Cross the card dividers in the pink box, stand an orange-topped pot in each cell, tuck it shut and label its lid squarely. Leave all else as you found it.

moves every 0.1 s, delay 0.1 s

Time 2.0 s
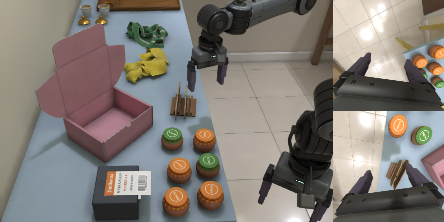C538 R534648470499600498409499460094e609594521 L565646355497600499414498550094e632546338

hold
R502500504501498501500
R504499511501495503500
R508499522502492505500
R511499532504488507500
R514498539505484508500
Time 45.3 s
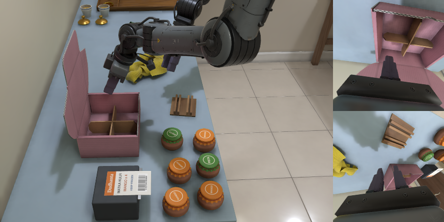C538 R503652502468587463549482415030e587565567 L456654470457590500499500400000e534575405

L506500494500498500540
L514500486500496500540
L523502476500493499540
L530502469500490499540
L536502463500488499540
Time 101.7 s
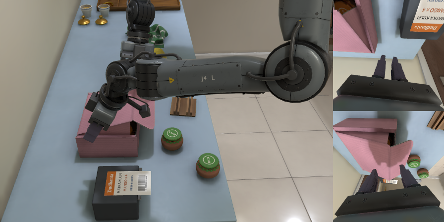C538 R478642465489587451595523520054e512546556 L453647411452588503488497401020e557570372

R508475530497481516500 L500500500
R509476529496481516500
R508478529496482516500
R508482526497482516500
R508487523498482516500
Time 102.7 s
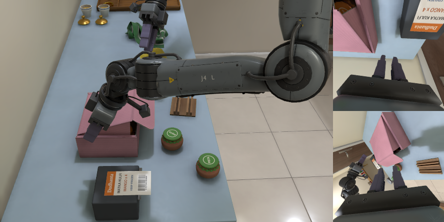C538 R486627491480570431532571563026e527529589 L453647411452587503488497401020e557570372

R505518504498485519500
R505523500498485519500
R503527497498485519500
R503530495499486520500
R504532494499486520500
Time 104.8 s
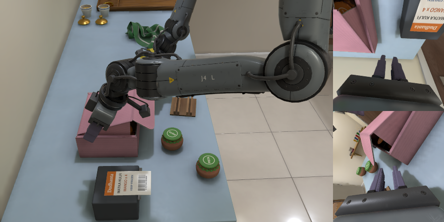C538 R490670482481545413433559545026e534564550 L453647411452587503488497401020e557570372

R499487510499499499505
R497482510498498495500
R497478503496496491500
R496477496494494489500
R496480493494494489500
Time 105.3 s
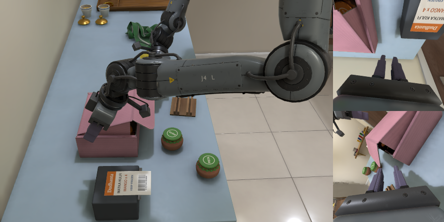C538 R489662485487543411437566541031e529558559 L453647411452587503488497401020e557570372

R497489489496496492500
R498498486498497495500
R499503485
R499504486
R500505488
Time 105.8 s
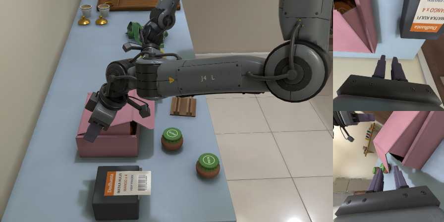C538 R488657478499538408443576532031e525558554 L453647411452587503488497401020e557570372

R500505489
R500503493
hold
hold
R500500501500500500497
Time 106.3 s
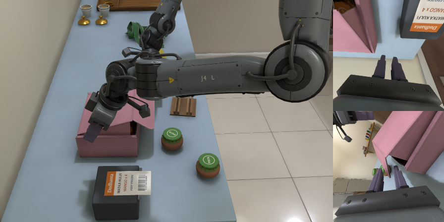C538 R488659474499539408443576532031e525560550 L453647411452587503488497401020e557570372

R500500500500500500496
R500501500
R500501500500500500497
hold
R500500500500500500497
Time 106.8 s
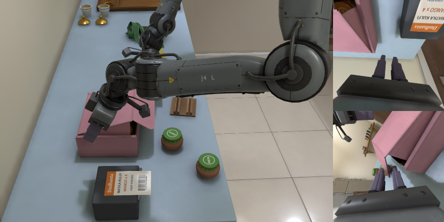C538 R488659474499539408443576532024e526560549 L453647411452587503488497401020e557570372

hold
R500500500500500500497
hold
R500500500500500500497
hold
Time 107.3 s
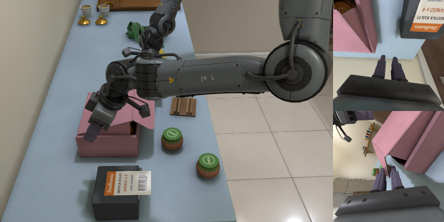C538 R488659474499539408443576532018e526560549 L453647411452587503488497401020e557570372

R500500500500500500497
hold
R500500500500500500497
hold
hold
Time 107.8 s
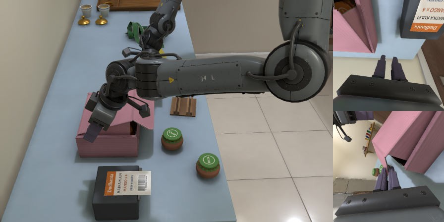C538 R488659474499538408443576532009e526560549 L453647411452587503488497401020e557570372

hold
hold
R499493500500501496500
R498485500500501492500
R495481500501500491500
R494479500501500490500
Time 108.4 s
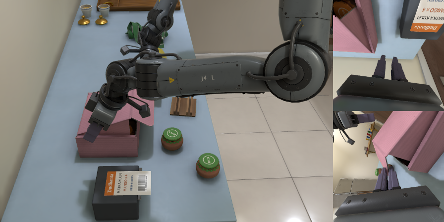C538 R487655474502538408449580532009e524557553 L453647411452587503488497401020e557570372

R493478500501500488500
R492478500501500488500
R491479499500500489500
R490479499500500489500 L501500500500500500504
R488479499501500488500 L507501499501500503500
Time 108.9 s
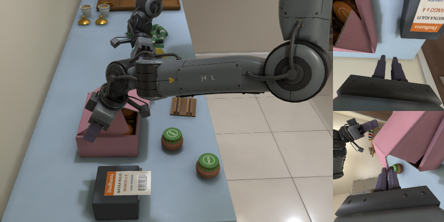C538 R483643474510538408467589533009e517549559 L453647411452587503488497401020e557570372

R488480499501500488500 L514503498502499506500
R488481499501500489500 L525507497504498510500
R486482499501500489500 L533509497506497515500
R486483499500500488500 L540509497507496518500
R486484499500500489500 L541507498506496520500e539490501
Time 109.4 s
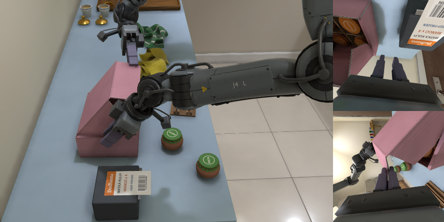C538 R476632474518535408487593534009e512543560 L465650410436577507492503400024e568566367

R486486499501500490500 L534502507504496522500
R488489499501500492500 L523496519502495524500
R494494499 L509488532499494523500
R498498499 L498484540496494522500
L488489538496495518500
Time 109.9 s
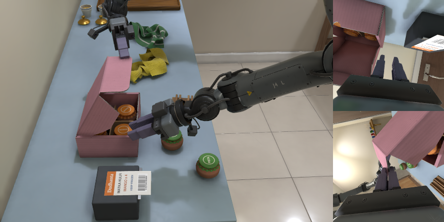C538 R471626473523533408501594534009e508540556 L478648420410544502499504400024e584566379

L484498529497497514500
L485505515498498508500
L490509505
L495507499
hold
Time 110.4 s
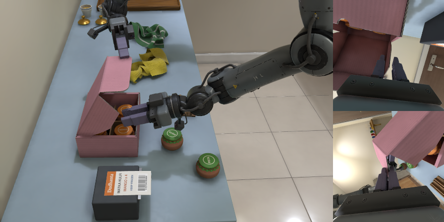C538 R471626473523533408500594534009e508540556 L472648430404527496504500400024e577573399

hold
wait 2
L493502499499502500500
L486505498499503500500
L483505498499502500500
L484505499499502500500
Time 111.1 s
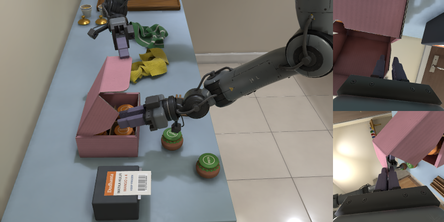C538 R471626473523533408500594534009e508540557 L469650430404527499501499400024e574574398

L485504500
L487503499
L493502500
hold
hold
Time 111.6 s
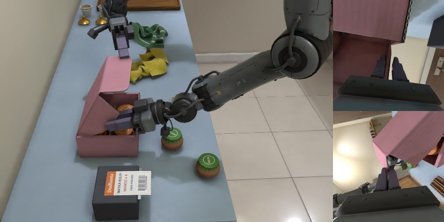C538 R471626473523533408500594534009e508540557 L461652430404527500499498400024e568575399

L501500499500500500476
L500500499
hold
L499500500
hold
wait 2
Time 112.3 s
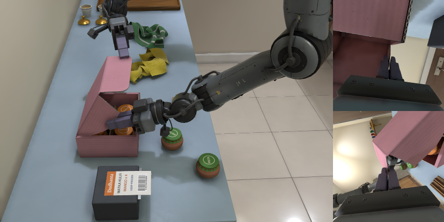C538 R471626473523533408500594534009e508540557 L461652429404527500499498400007e568575399

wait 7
R500500499500500500517
hold
hold
R500501499501500500500
R500501500
hold
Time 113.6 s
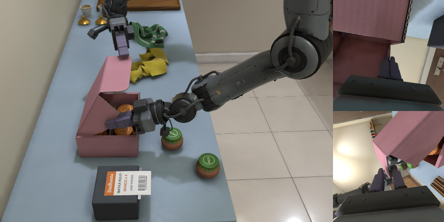C538 R471626473523533408500594534026e508540556 L461652429404527500499498400006e568575399

hold
hold
R499498504
R497496511
R494492519501502498534
R491488524502505496500
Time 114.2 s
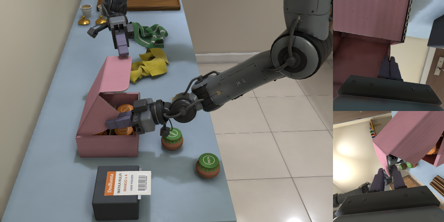C538 R470625475523533408500594534026e508539558 L461652429404527500499498400006e568575399

R490487520504509493500 L499500501501499500500
R490488507507514489500e506487524 L499499502501497498500
R490488498509517487500 L499498502501497498500
R490489496509517487500 L499499501501499499500
R491490496509517486500
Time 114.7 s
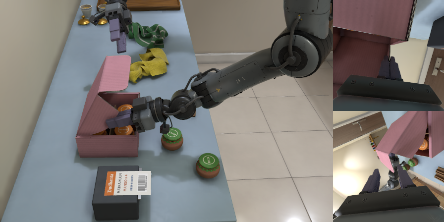C538 R465619482509540409523588541057e511533570 L461651430404529497503500400006e569575400

R492490494509518486500
R493490493509518487500
R494491491509517487500
R494492488509516486500
R496492486509516486500
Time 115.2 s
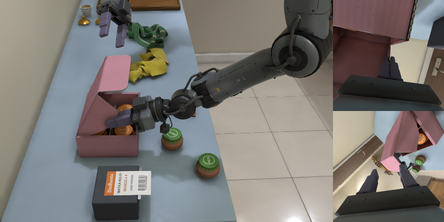C538 R461614478492556417559570541060e514530577 L461651430404529498503500400006e569575400

R498493483510516486500
R499494482510516485500
R499493479510516485500
R501494477510516485500
R502494475510516485500
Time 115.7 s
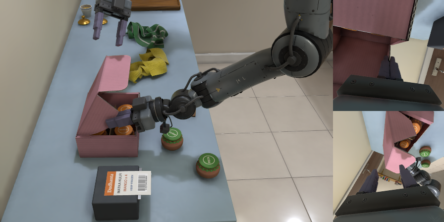C538 R460610469487573433586542529060e509529571 L461651430404529498502500400006e569575400

R502495475511515485500
R502497476510514485500
R503501477509513486500
R503511484507510490500e488500468
R502522491504506495500
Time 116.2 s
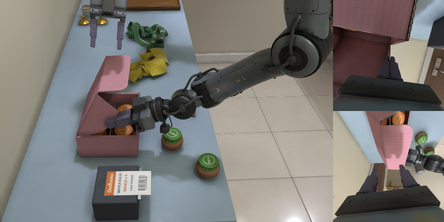C538 R461608455493587451599512508060e499528553 L461651430404529498502500400006e569575400

R502526498
R502521499
R500513500500500500500
hold
hold
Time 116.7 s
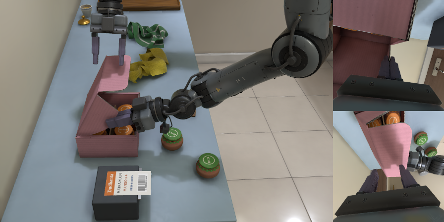C538 R462619453495589455600507503060e499532546 L461651430404529498502500400006e569575400

hold
hold
R500507500
R501514500
R501520500
R499524500
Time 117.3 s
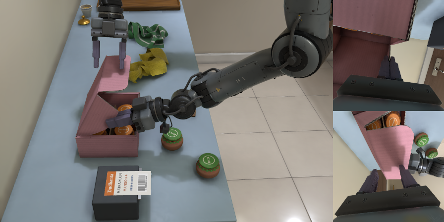C538 R462622453495589455600507503060e500533545 L461651430404529498502500400006e569575400

R495525500
R491523500500500499500
R490519500500500494500
R492514500501500489500
R494510500501500489500
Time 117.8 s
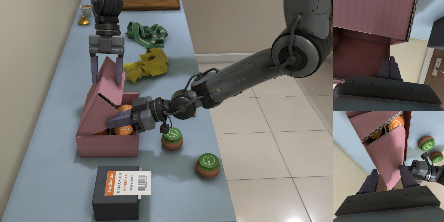C538 R459634453499589455600503503060e500537536 L461651430404529498502500400006e569575400

R496506500500500492500
R498504500
hold
hold
hold
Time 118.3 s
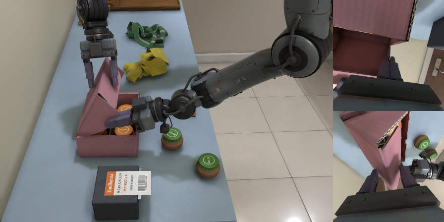C538 R457637453510589455599490503060e499536525 L461651430404530498503500400006e569575400

L500499501500500500514
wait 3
L500500500
hold
L504500500
L510498500
